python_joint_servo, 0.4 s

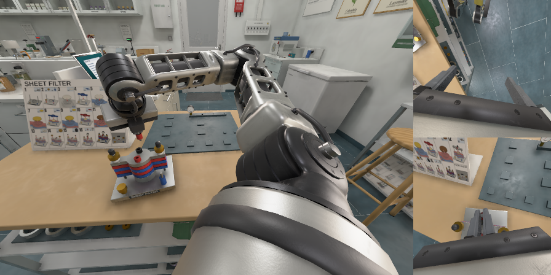R joints 120 63 -106 129 -109 92 92, 436 -291 983, 51 -29 -81, -49 -87 0, 6. L joints 137 40 -100 81 124 -115 46, 407 224 1171, 0 0 -100, 0 100 0, 110. Torso joints 321. Base. Head -62 36. Camera 81 -77 1210, 38 -71 -59, -88 -47 0
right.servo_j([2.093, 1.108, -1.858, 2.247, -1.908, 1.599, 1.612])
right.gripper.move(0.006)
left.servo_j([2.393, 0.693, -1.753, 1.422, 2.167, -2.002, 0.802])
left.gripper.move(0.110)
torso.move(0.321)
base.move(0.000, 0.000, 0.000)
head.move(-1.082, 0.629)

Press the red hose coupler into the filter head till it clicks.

right.servo_j([2.114, 1.008, -1.857, 2.358, -1.857, 1.626, 1.767])
right.gripper.move(0.000)
left.servo_j([2.395, 0.688, -1.752, 1.415, 2.168, -2.006, 0.801])
torso.move(0.319)
